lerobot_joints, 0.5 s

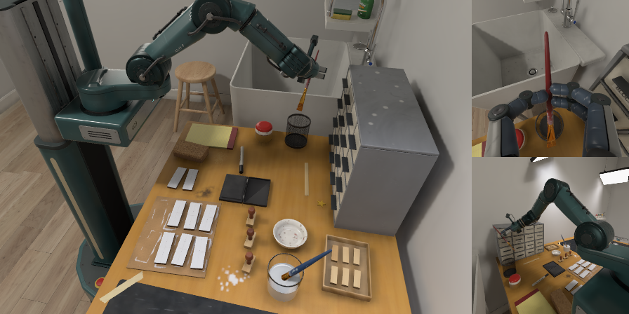R joints -14 10 42 87 78 55 -29, 638 253 273, 27 82 -50, 95 -32 0, 2, tips 0 -10 108, 10 7 109, -10 7 109. Torso joints 684. Camera 580 -717 746, -14 74 -66, 98 19 0
{"j1.pos": -14.3, "j2.pos": 9.7, "j3.pos": 41.6, "j4.pos": 87.4, "j5.pos": 77.7, "j6.pos": 54.6, "j7.pos": -28.8, "grip.pos": 2, "thumb_x.pos": 0.0, "thumb_y.pos": -9.7, "thumb_z.pos": 108.4, "index_x.pos": 9.7, "index_y.pos": 6.6, "index_z.pos": 109.0, "middle_x.pos": -9.7, "middle_y.pos": 6.9, "middle_z.pos": 108.8, "t1.pos": 683.7}

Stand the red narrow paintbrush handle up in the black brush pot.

{"j1.pos": -22.5, "j2.pos": 14.7, "j3.pos": 45.8, "j4.pos": 97.6, "j5.pos": 106.9, "j6.pos": 48.4, "j7.pos": -51.2, "grip.pos": 0, "thumb_x.pos": 0.0, "thumb_y.pos": -4.8, "thumb_z.pos": 105.9, "index_x.pos": 9.7, "index_y.pos": 2.3, "index_z.pos": 106.1, "middle_x.pos": -9.7, "middle_y.pos": 2.8, "middle_z.pos": 106.5, "t1.pos": 683.8}
